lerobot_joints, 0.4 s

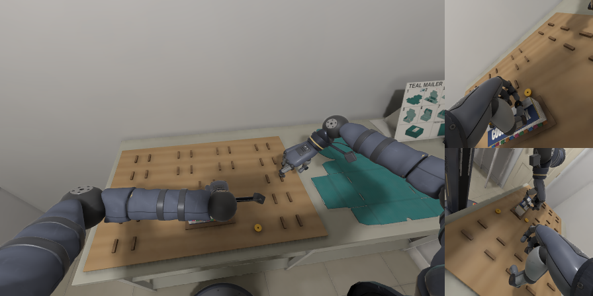R joints 52 60 -63 82 111 -77 -88, 479 -320 985, 0 0 -100, -17 99 0, 37, tips 15 11 113, 15 83 114, 6 43 74, -10 40 66, -21 39 59. L joints 58 12 -97 107 19 -92 97, 425 -51 942, 0 0 -100, -100 0 0, 6, tips 18 -31 107, 18 -61 108, 7 -44 66, -10 -42 59, -22 -41 53. Torso joints 840. Base. Camera 129 -11 1550, 67 -9 -73, -13 -99 0
{"right_j1.pos": 52.0, "right_j2.pos": 60.3, "right_j3.pos": -63.4, "right_j4.pos": 82.2, "right_j5.pos": 110.9, "right_j6.pos": -76.8, "right_j7.pos": -88.5, "right_grip.pos": 39, "right_thumb_x.pos": 15.3, "right_thumb_y.pos": 10.8, "right_thumb_z.pos": 112.6, "right_index_x.pos": 14.8, "right_index_y.pos": 82.7, "right_index_z.pos": 114.0, "right_middle_x.pos": 6.4, "right_middle_y.pos": 43.3, "right_middle_z.pos": 73.7, "right_ring_x.pos": -9.9, "right_ring_y.pos": 40.5, "right_ring_z.pos": 66.0, "right_little_x.pos": -21.1, "right_little_y.pos": 39.2, "right_little_z.pos": 59.4, "left_j1.pos": 57.6, "left_j2.pos": 11.7, "left_j3.pos": -96.5, "left_j4.pos": 106.6, "left_j5.pos": 19.2, "left_j6.pos": -92.3, "left_j7.pos": 97.4, "left_grip.pos": 6, "left_thumb_x.pos": 17.5, "left_thumb_y.pos": -31.5, "left_thumb_z.pos": 106.6, "left_index_x.pos": 18.3, "left_index_y.pos": -61.1, "left_index_z.pos": 108.5, "left_middle_x.pos": 6.5, "left_middle_y.pos": -44.3, "left_middle_z.pos": 66.3, "left_ring_x.pos": -9.7, "left_ring_y.pos": -41.6, "left_ring_z.pos": 58.6, "left_little_x.pos": -21.6, "left_little_y.pos": -41.0, "left_little_z.pos": 53.5, "t1.pos": 839.6, "forward.pos": 0.0, "left.pos": 0.0, "turn_left.pos": 0.0}

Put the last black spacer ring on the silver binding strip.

{"right_j1.pos": 52.0, "right_j2.pos": 60.3, "right_j3.pos": -63.4, "right_j4.pos": 82.2, "right_j5.pos": 110.9, "right_j6.pos": -76.8, "right_j7.pos": -88.5, "right_grip.pos": 39, "right_thumb_x.pos": 15.2, "right_thumb_y.pos": 11.6, "right_thumb_z.pos": 111.9, "right_index_x.pos": 14.9, "right_index_y.pos": 82.6, "right_index_z.pos": 114.0, "right_middle_x.pos": 6.4, "right_middle_y.pos": 43.3, "right_middle_z.pos": 73.8, "right_ring_x.pos": -10.0, "right_ring_y.pos": 40.1, "right_ring_z.pos": 65.5, "right_little_x.pos": -21.6, "right_little_y.pos": 39.1, "right_little_z.pos": 59.5, "left_j1.pos": 56.8, "left_j2.pos": 11.6, "left_j3.pos": -97.1, "left_j4.pos": 105.4, "left_j5.pos": 18.2, "left_j6.pos": -91.3, "left_j7.pos": 97.5, "left_grip.pos": 0, "left_thumb_x.pos": 17.5, "left_thumb_y.pos": -33.8, "left_thumb_z.pos": 105.4, "left_index_x.pos": 18.9, "left_index_y.pos": -57.5, "left_index_z.pos": 107.0, "left_middle_x.pos": 6.5, "left_middle_y.pos": -44.3, "left_middle_z.pos": 66.3, "left_ring_x.pos": -9.8, "left_ring_y.pos": -41.7, "left_ring_z.pos": 58.4, "left_little_x.pos": -21.4, "left_little_y.pos": -41.0, "left_little_z.pos": 53.5, "t1.pos": 839.6, "forward.pos": 0.0, "left.pos": 0.0, "turn_left.pos": 0.0}
